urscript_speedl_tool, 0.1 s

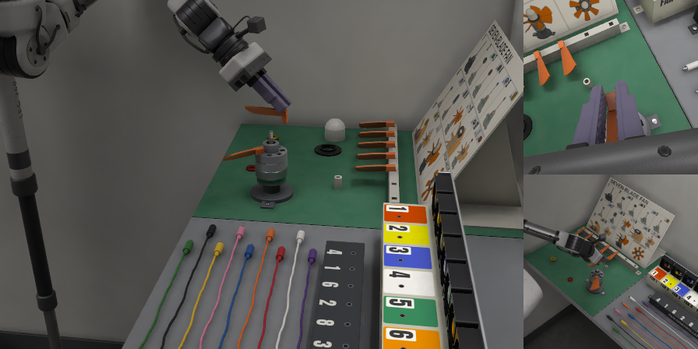R 31 426 1235, 68 69 -24, -34 1 -94, 11. Base. Camera 1437, -1 42 91, 100 1 0

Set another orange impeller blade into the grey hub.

speedl(in_tool([-0.141, -0.003, -0.036, -0.07, -0.11, 0.04]), a=5)
rq_move(254)
set_base([0.000, 0.000, 0.00])
